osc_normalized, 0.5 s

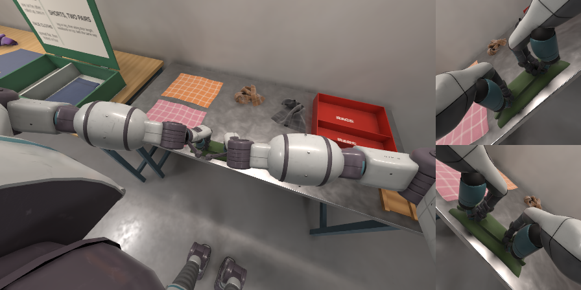R 505 127 40, 4 2 -100, 93 36 4, 0, tips 21 53 151, 33 67 154, 6 65 152. L 488 248 40, 3 0 -100, -99 14 -3, 0, tips 17 -50 153, 30 -62 155, 5 -64 155. Base. Head 24 57. Camera 156 28 670, 49 22 -84, 41 -91 0

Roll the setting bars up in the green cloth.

[0.040, 0.001, 0.102, 0.000, 0.000, 0.000, 1.00, 0.000, 0.000, 0.000, 0.000, 0.000, 0.000, 0.000, 0.000, 0.000, 0.044, 0.000, 0.104, 0.000, 0.000, 0.000, 1.00, 0.000, 0.000, 0.000, 0.000, 0.000, 0.000, 0.000, 0.000, 0.000, 0.000, 0.000, 0.000, 0.000, 0.000]
